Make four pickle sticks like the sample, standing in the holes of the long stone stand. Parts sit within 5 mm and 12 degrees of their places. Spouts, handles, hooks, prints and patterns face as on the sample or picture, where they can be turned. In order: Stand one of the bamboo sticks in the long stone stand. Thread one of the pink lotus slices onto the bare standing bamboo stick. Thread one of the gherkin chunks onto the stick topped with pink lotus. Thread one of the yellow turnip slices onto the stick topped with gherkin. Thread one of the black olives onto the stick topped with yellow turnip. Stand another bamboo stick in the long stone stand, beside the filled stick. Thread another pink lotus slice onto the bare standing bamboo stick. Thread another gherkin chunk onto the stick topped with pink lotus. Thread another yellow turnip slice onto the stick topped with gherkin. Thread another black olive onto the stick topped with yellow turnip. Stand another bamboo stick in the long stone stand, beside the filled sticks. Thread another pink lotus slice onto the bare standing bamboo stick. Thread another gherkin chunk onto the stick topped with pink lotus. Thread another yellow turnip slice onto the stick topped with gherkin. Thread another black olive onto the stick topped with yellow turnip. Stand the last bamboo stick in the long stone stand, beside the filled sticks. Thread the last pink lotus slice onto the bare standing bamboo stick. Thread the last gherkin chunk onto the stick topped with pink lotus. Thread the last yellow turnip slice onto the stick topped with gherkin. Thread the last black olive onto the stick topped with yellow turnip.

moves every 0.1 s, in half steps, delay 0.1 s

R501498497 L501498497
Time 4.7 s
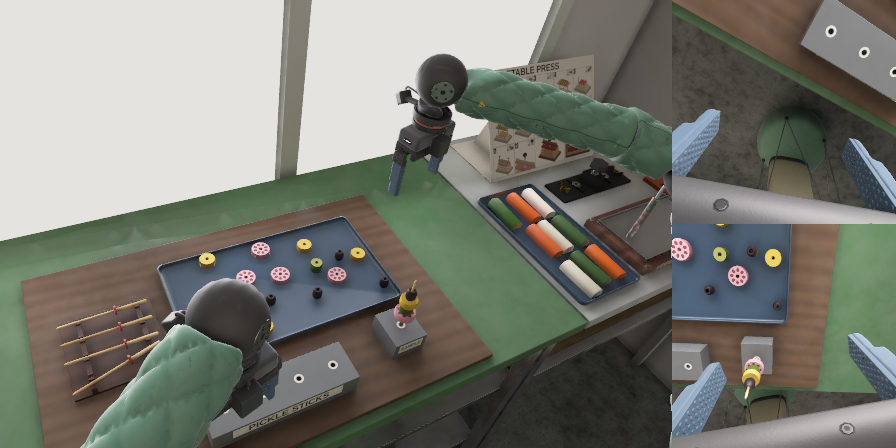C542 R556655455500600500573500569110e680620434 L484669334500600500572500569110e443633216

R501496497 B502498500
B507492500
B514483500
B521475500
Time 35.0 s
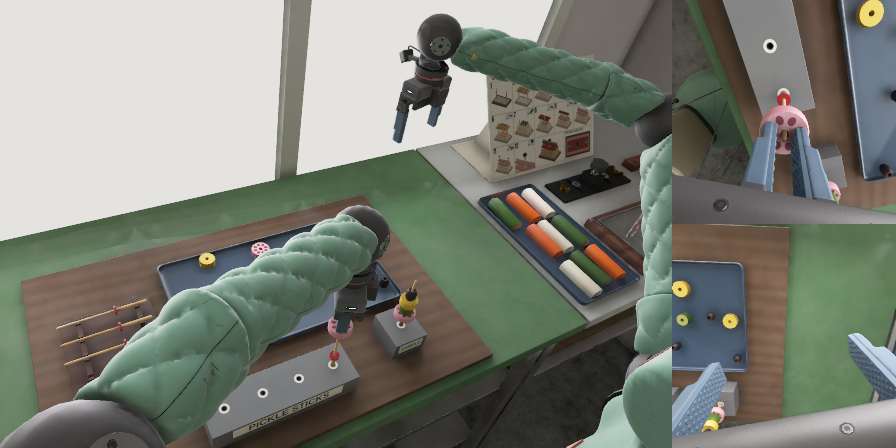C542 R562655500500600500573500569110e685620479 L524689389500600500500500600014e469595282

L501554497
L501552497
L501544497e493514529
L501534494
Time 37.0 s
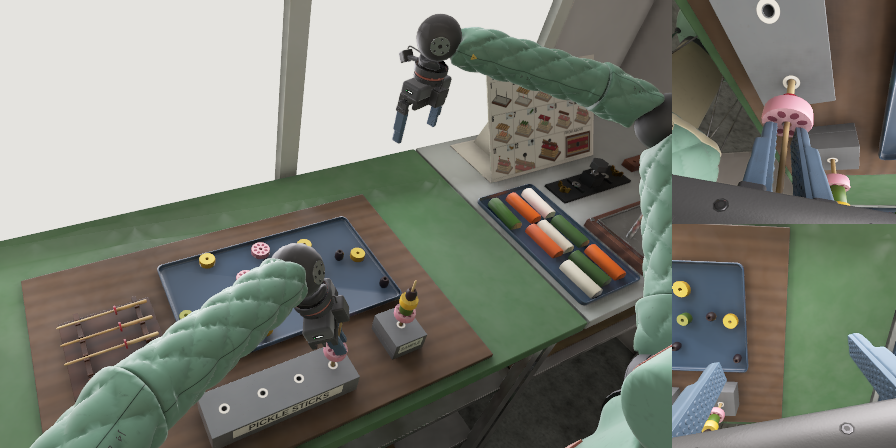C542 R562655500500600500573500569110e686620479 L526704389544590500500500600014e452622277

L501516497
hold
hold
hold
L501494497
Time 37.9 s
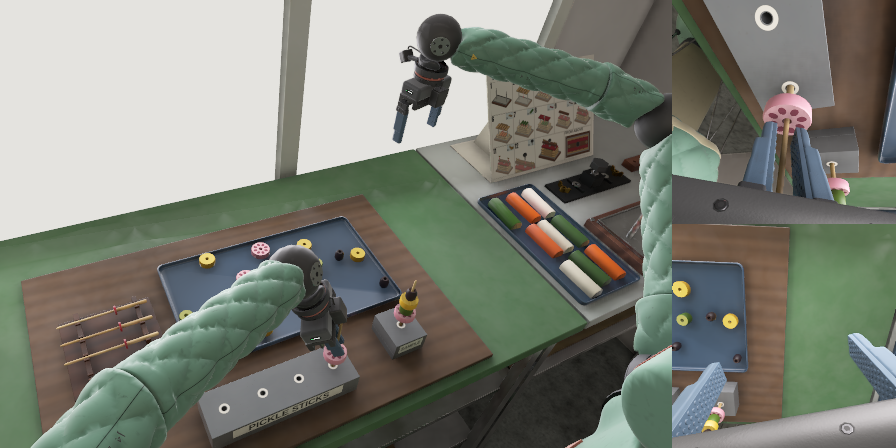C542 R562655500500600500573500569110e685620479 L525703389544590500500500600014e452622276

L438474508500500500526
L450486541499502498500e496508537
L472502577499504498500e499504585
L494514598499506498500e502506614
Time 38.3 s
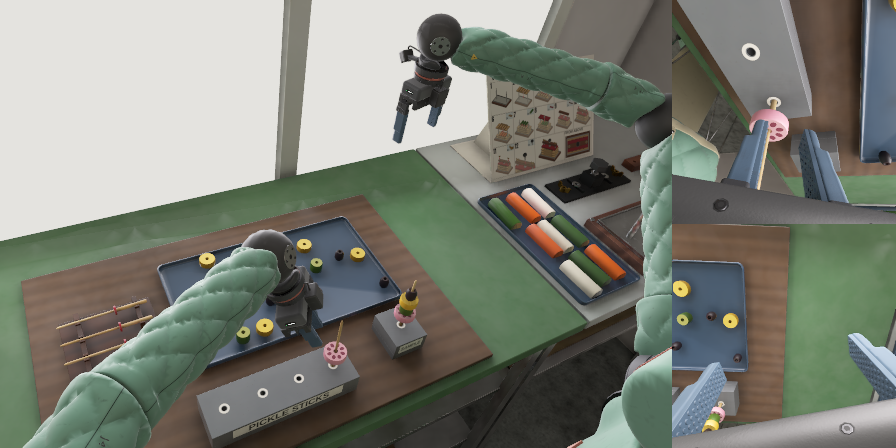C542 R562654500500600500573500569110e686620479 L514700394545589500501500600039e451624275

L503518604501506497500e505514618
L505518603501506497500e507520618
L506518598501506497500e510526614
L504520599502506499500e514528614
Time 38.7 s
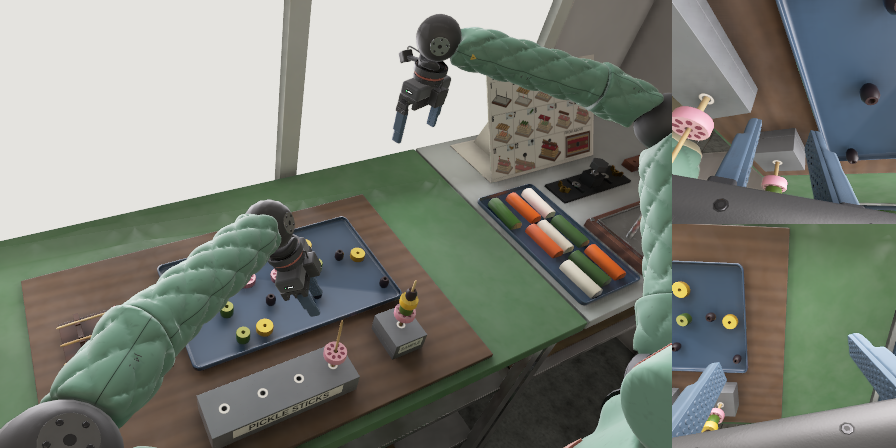C542 R562655501500600500573500569110e686620479 L514705418547588496506501600040e453626302

L505520600503504498500e517534614
L504520599501504497500e522534611
L502518600501506497500e525538611
L503518601501506497500e529542611
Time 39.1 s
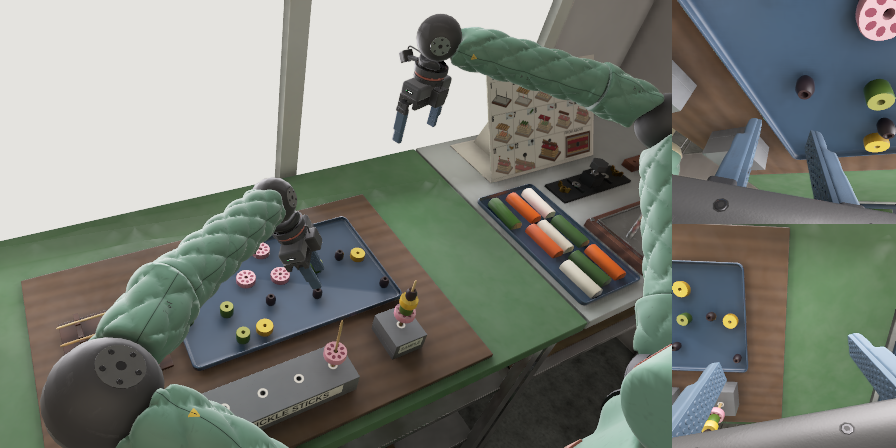C542 R562655500500600500573500569110e686620479 L515709440548587494510501599040e458631323

L503520594502504496500e531544602
L504526574502504499500
L502530557502502499500
L501528530
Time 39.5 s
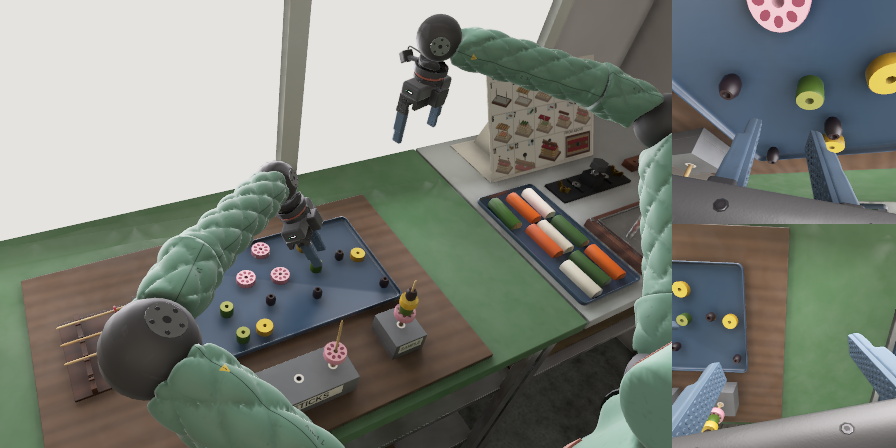C542 R562655501500600500573500569110e685620479 L516714456549587493513500599040e462636336

L501526512
L499516503
L499508498
L501502497
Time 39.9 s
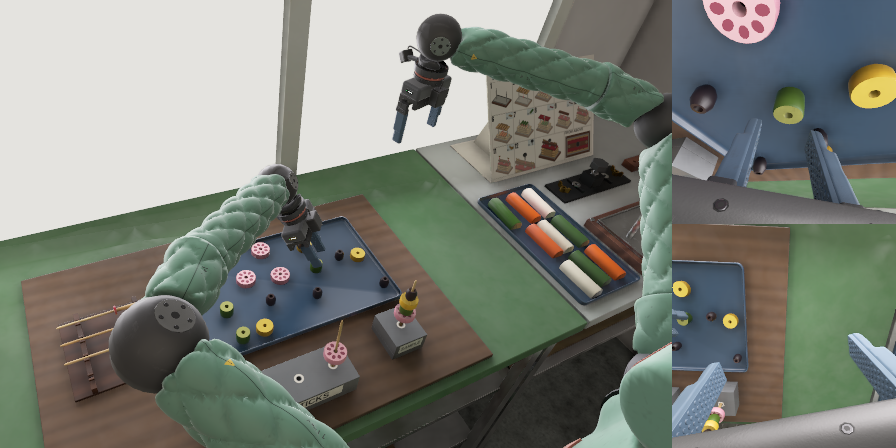C542 R562655500500600500573500569110e686620479 L516719459550587493513500599040e463641341

hold
hold
hold
L498512497500502500497
L499526498
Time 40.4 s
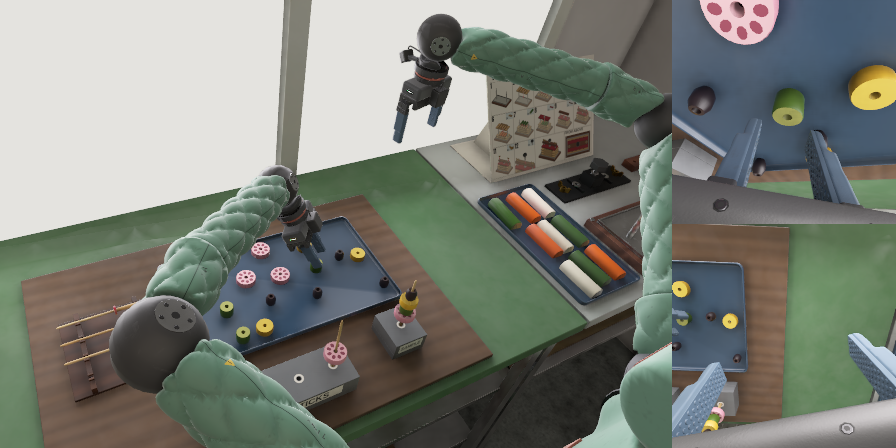C542 R562655500500600500573500569110e686620479 L516720459550587493513500599040e463641341

L501534497500500500500e503530522
L501526497500498500497e504520517
L499514496
L501504497500500500497
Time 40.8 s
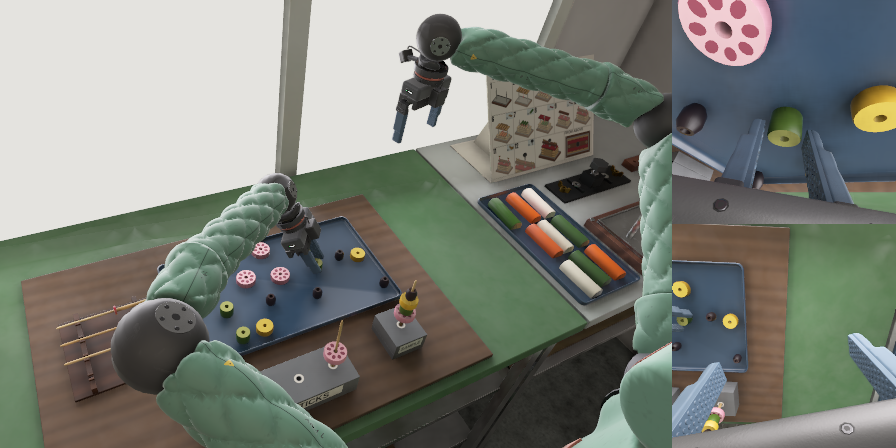C542 R562655500500600500573500569110e686620479 L516726459550586493513500599034e463644342

L501496497
L501496497501500502497
hold
L501498497500500500497
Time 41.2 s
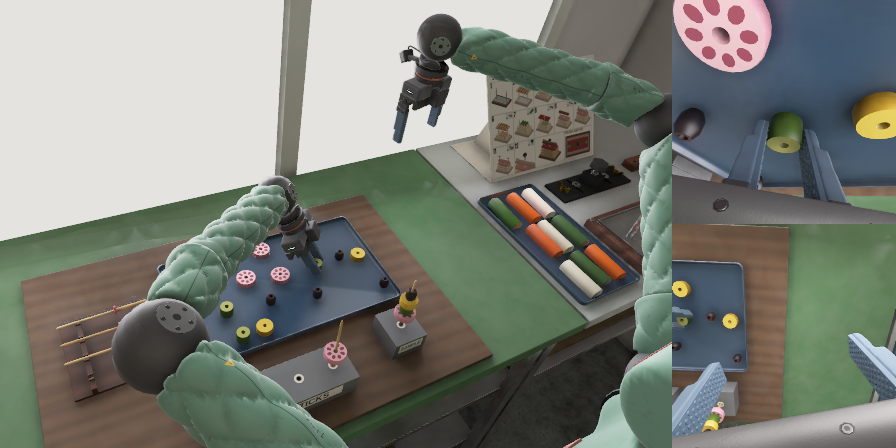C542 R562655500500600500573500569110e686620479 L516726459549587493513500599028e463644342

hold
hold
L501496497502500499497
L501494497
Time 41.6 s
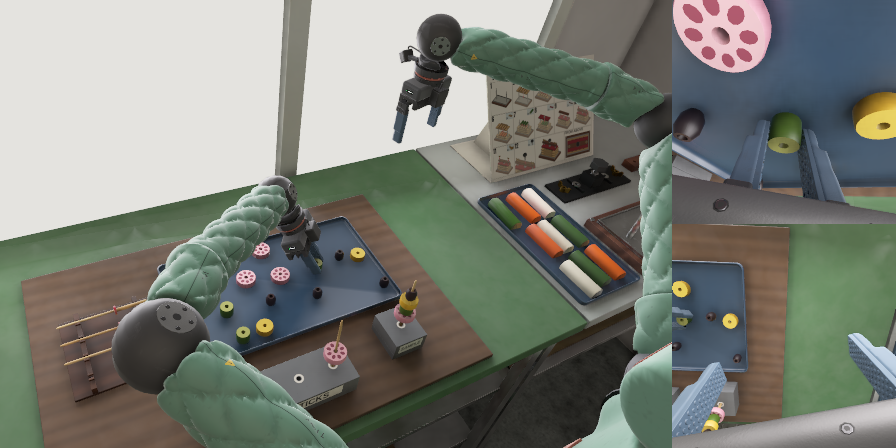C542 R562655500500600500573500569110e685620479 L516726459549587493513500599027e463644342

L501490497
L501480497
L499468496
L498446494
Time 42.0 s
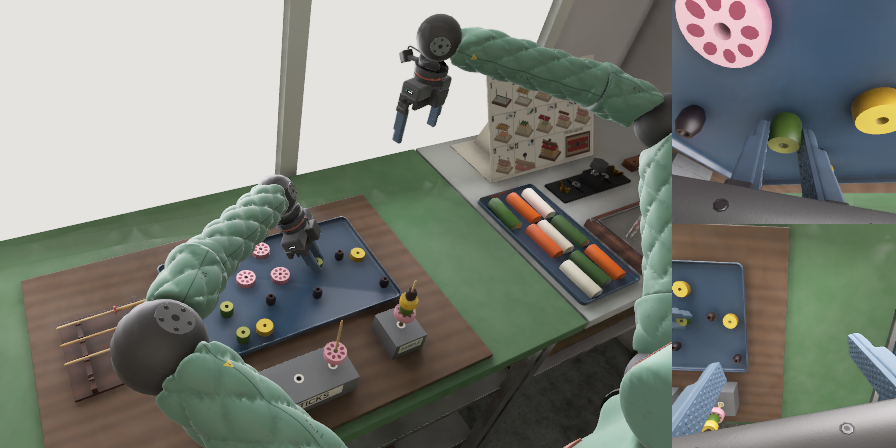C542 R562655500500600500573500569110e686620479 L516725459550586494513500599026e463643342

L499426488e507474500
L500412471e503462483
L500412450e495460465
L497424425
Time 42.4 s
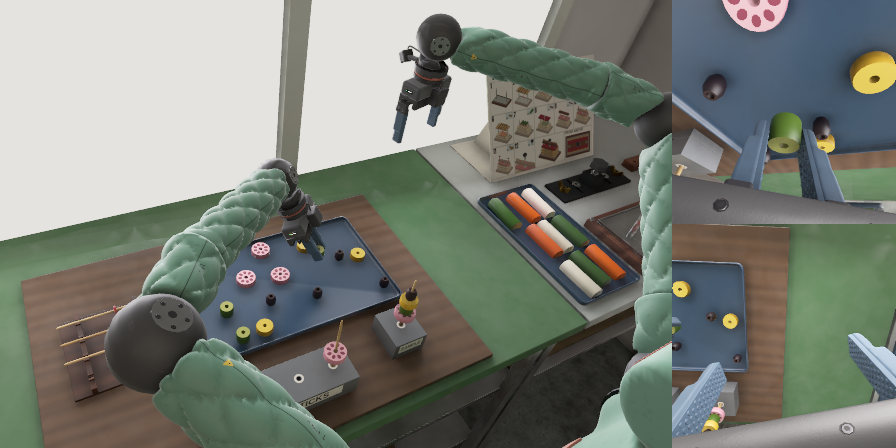C542 R562655500500600500573500569110e686620479 L516710455550587494513500599026e462633335

L494438410
L494448402
L496452401e478482425
L497452399e482478420
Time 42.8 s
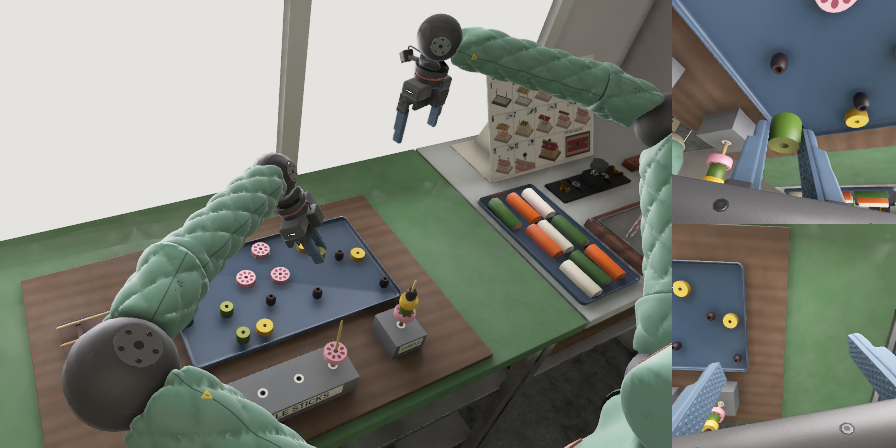C542 R562655500500600500573500569110e686620479 L515698438550587494513499599026e457627317

L497452399
L498452400
L497450399
L495452397e490490417
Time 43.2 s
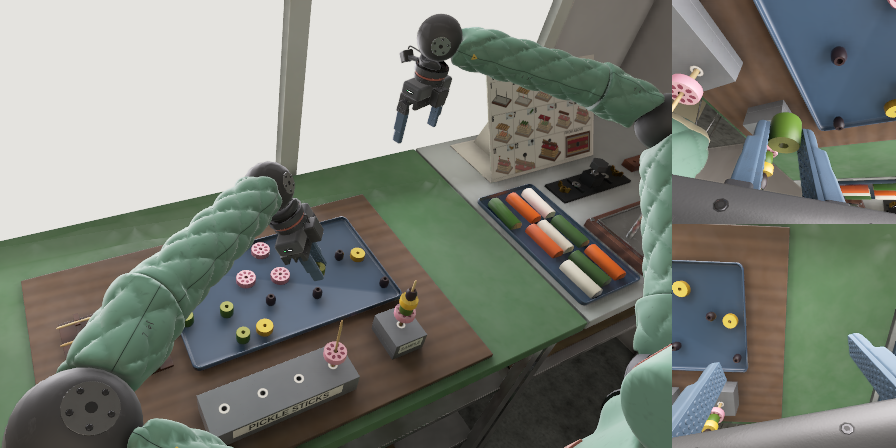C542 R562655500500600500573500569110e686620479 L514688418550587494513499599026e454623297

L495452400e494490417
L497456410
L499464423
L498470441
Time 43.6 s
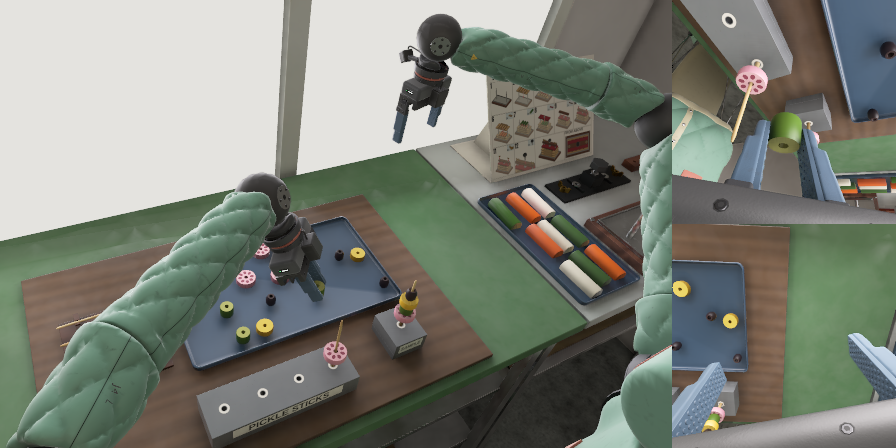C542 R562655500500600500573500569110e686620479 L514680401550587494513499599026e453621282

L497478456
L498486472
L500490483
L500494490
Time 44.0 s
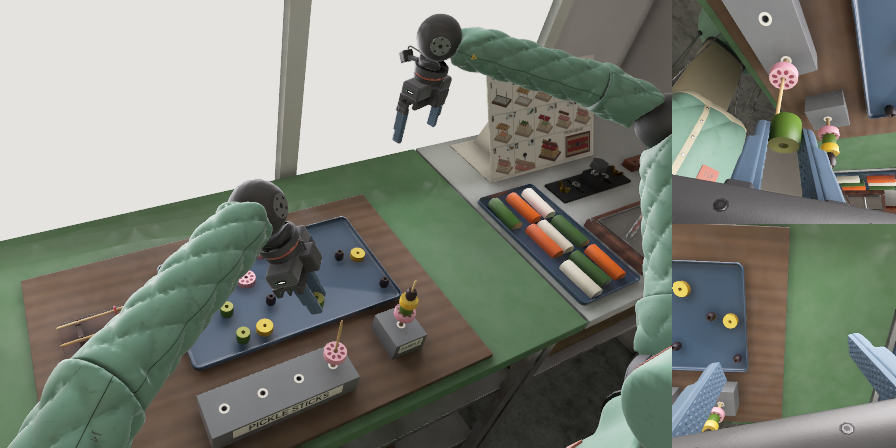C542 R562655500500600500573500569110e685620479 L513676391550586494513499599026e452622272

L501496494
hold
hold
L514498495
L529500493e503494519
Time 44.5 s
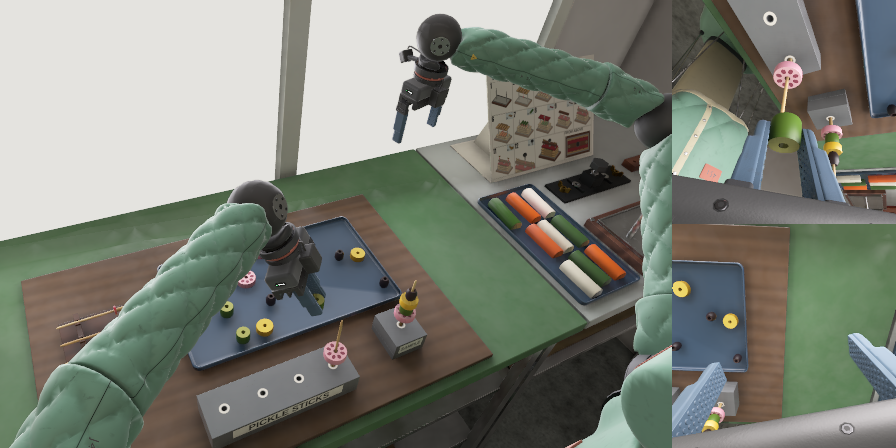C542 R562655500500600500573500569110e685620479 L513675390550586494513500599026e452621271

L543500492e505488518
L548500492
L543502492
L532506493
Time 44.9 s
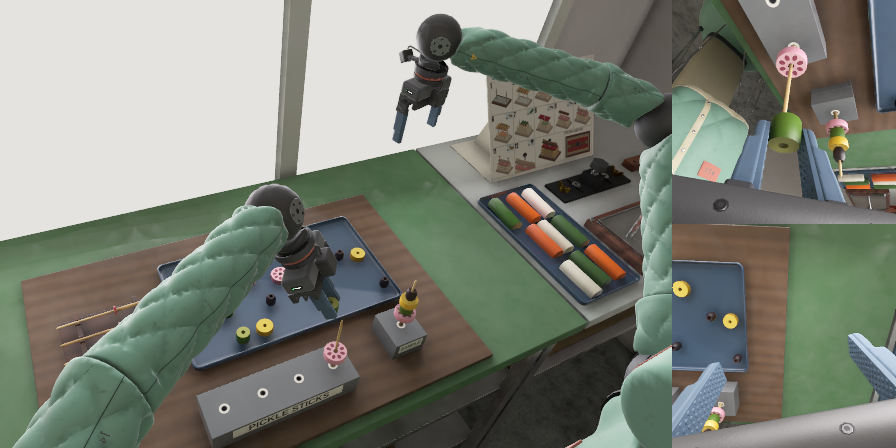C542 R562655500500600500573500569110e685620479 L521676389550586493513500599026e454619273

L518512495
L511516495
L505516497
L501516497
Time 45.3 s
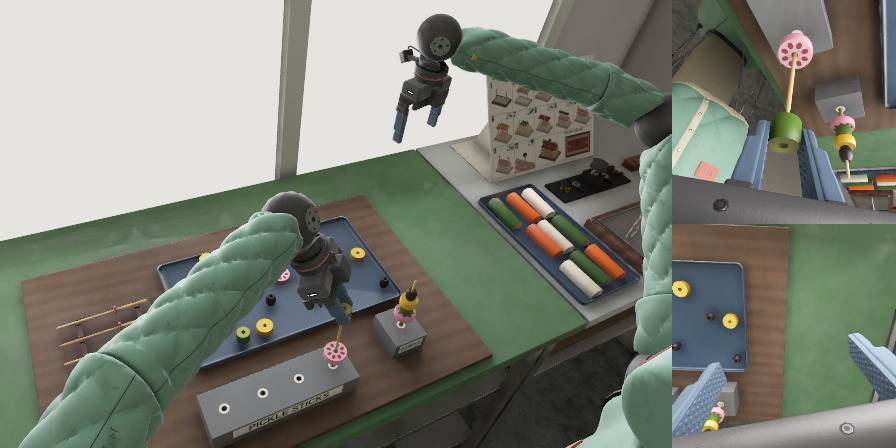C542 R562655500500600500573500569110e685620479 L525679389550586494513500599026e453620274

L499518496
L499516496
L501510497
hold
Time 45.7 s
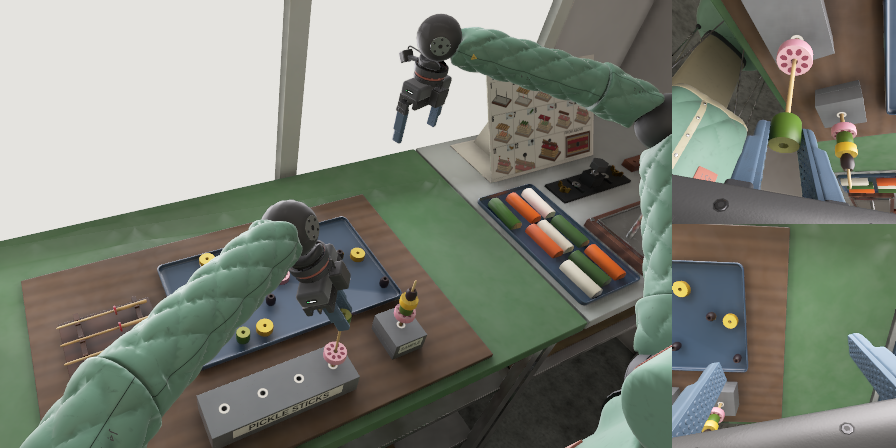C542 R562655500500600500573500569110e685620479 L525682388550586494513500599026e453621274

hold
hold
L501512497e499502513
L501526497
L501540497
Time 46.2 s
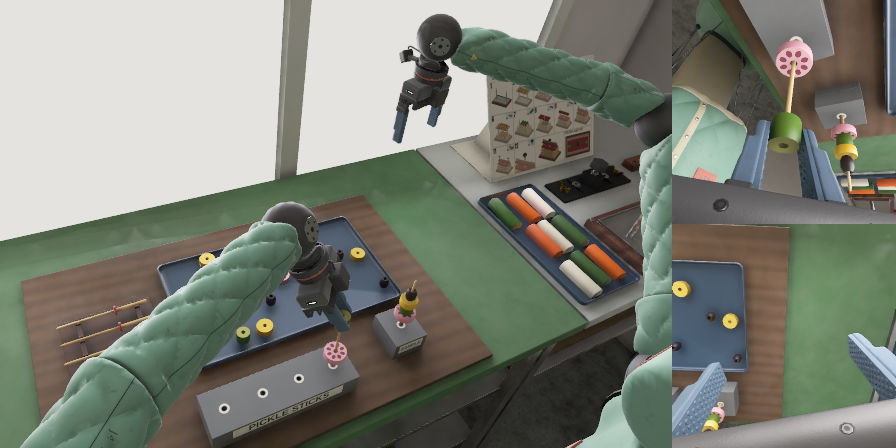C542 R562655500500600500573500569110e685620479 L525684389550586494513500599026e453621275

L501550497
L501552497
L501552497
L499550496e493518519
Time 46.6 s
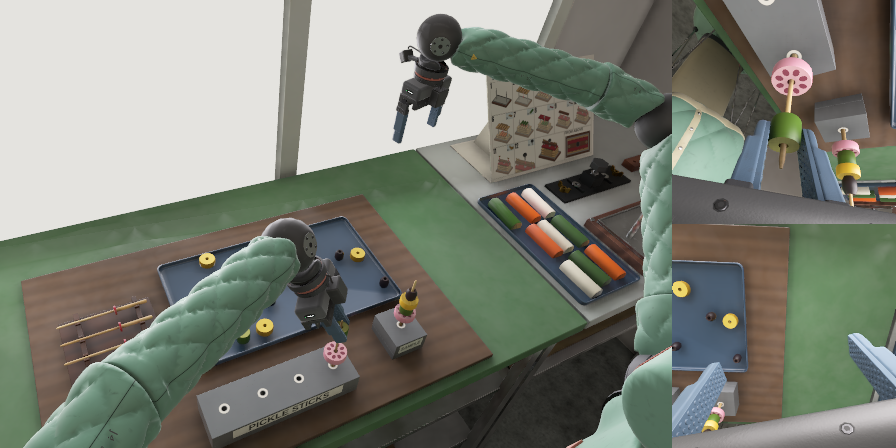C542 R562655500500600500573500569110e685620479 L525693389550586494513500599026e451625276

L501550497
L501542497
L502530496
L499516496
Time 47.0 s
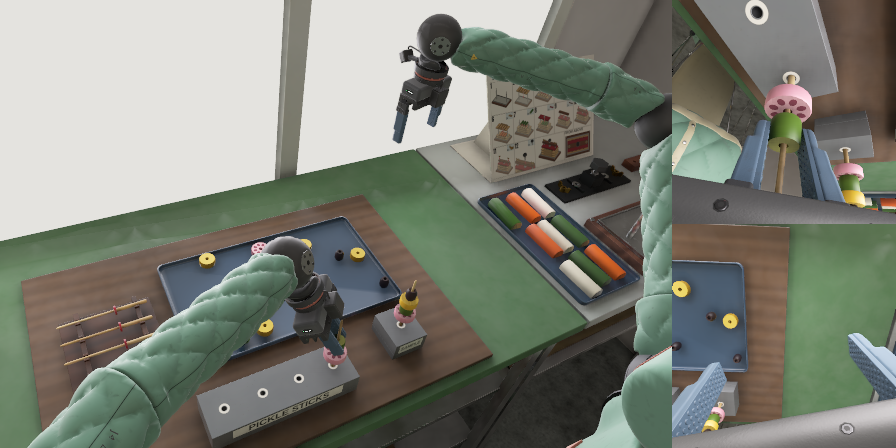C542 R562655500500600500573500569110e685620479 L525703389550586493513500599026e450628278

hold
L501502497
hold
L501500497498500501516
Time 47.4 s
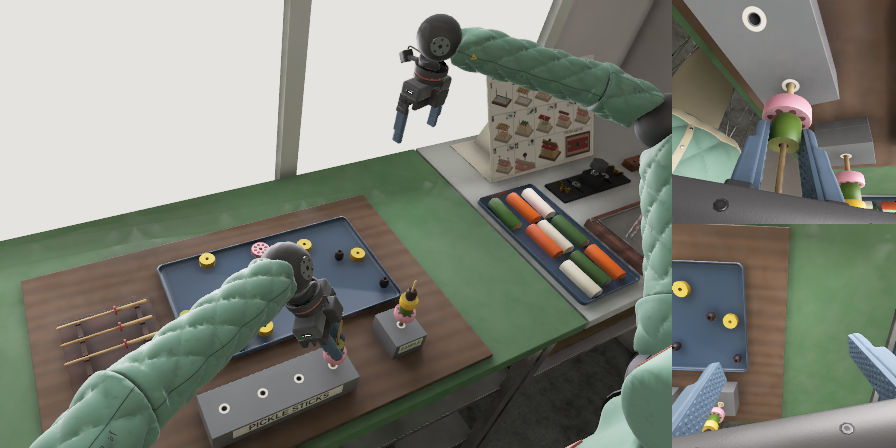C542 R562655500500600500573500569110e685620479 L525704389550586494513500599026e449629278

hold
L501498497
hold
hold
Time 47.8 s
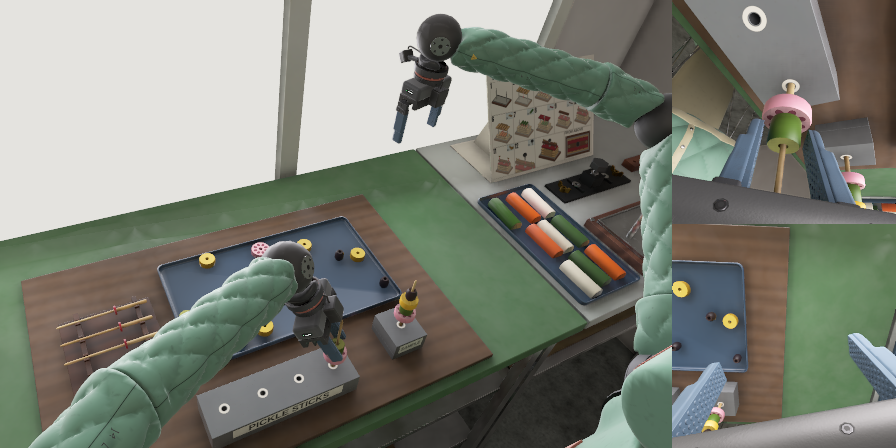C542 R562655500500600500573500569110e685620479 L525704389550586493513501599042e450628279

hold
hold
L484492498
L468484502
L448476509
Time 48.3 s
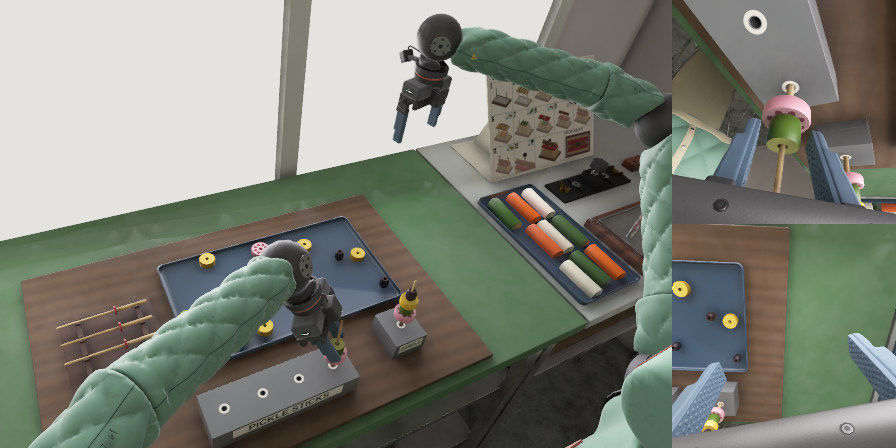C542 R562655500500600500573500569110e685620479 L524703389550587493513500599042e450628279

L443474519502500499507e499504506
L467486551
L503500583
L528512602
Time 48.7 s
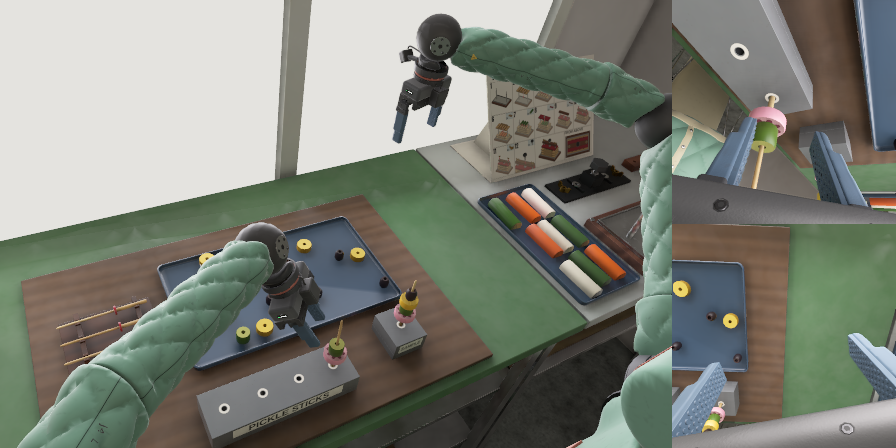C542 R562655500500600500573500569110e686620479 L516700399550586493514500599049e450628285

L535516602499500503500e516500624
L538516600e523498622
L538514600e524506621
L536514599e525516616
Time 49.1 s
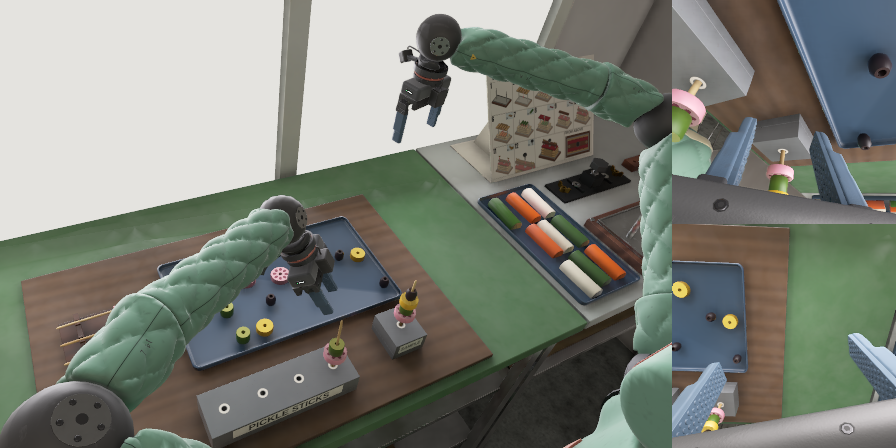C542 R562655501500600500573500569110e685620479 L522704418549587493514501599049e453627302

L533516596e529522614
L535518597e533524613
L536516599502500499500e536526611
L537516601e541530610
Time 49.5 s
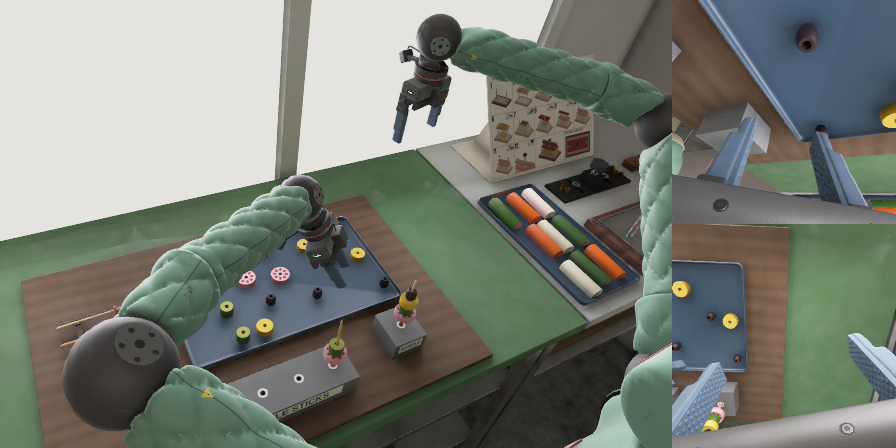C542 R562655500500600500573500569110e685620479 L530708442549587492514501599049e461630329

L537516598e545534610
L536516599e548536607
L532514594e550536599
L527522579e545540588
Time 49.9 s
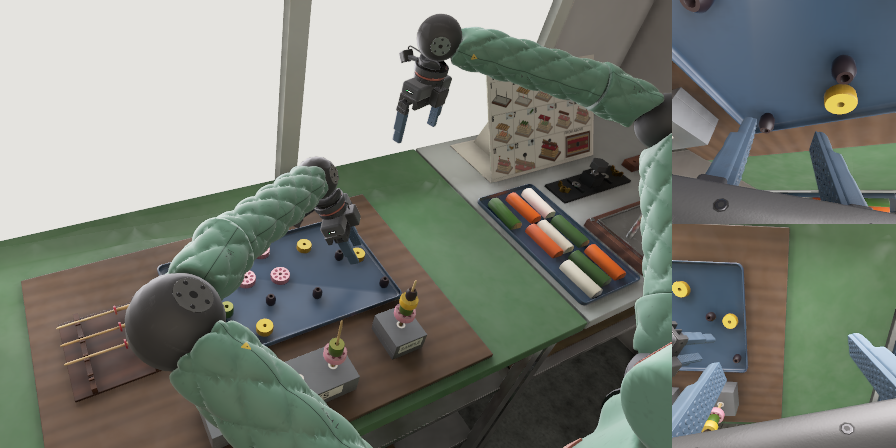C542 R562655500500600500573500569110e685620479 L538712462550586492514501599049e471634349

L522528558
L512528533
L506524515
L502516503
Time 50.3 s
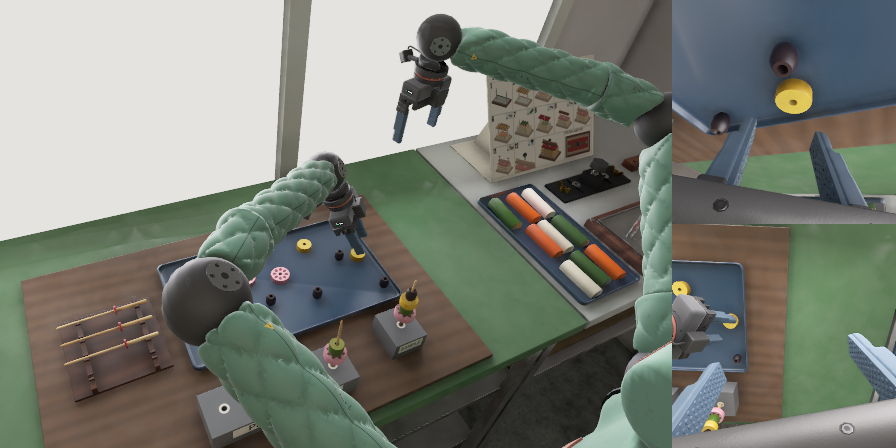C542 R562655500500600500573500569110e685620479 L541718471550586493514500599049e475639357

L502512499
hold
hold
hold
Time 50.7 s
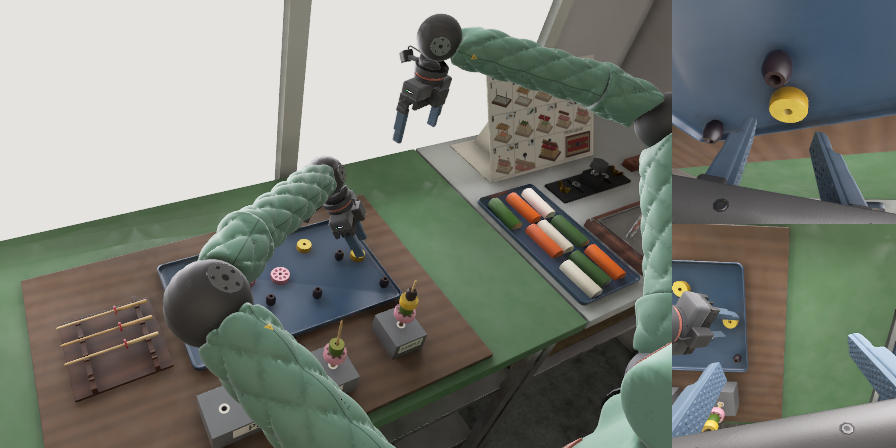C542 R562655500500600500573500569110e685620479 L541720472550587493514500599049e475641358

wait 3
L499496496
hold
hold
L501496497
hold
L501498497
L501506497
L501516497500500500495
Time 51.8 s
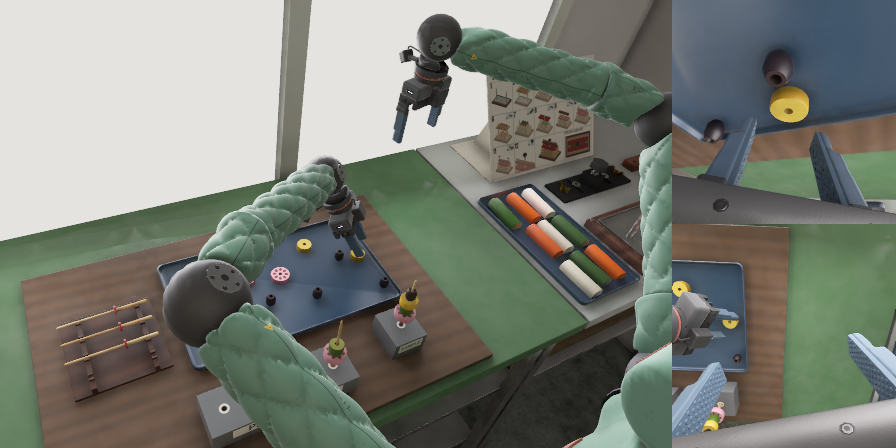C542 R562655500500600500573500569110e685620479 L541720472550587493514500599049e475641358

L501522497e507524517
L498524497e507522517
L498520497500500500495
L501516497
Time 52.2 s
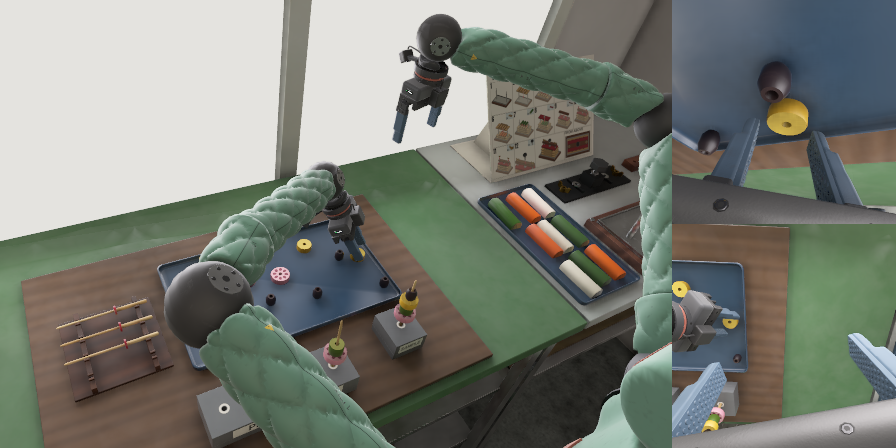C542 R562655500500600500573500569110e685620479 L541725472550587493514500599039e475643359

L501508497501500502495
L501502497
L501500497500500500495
hold
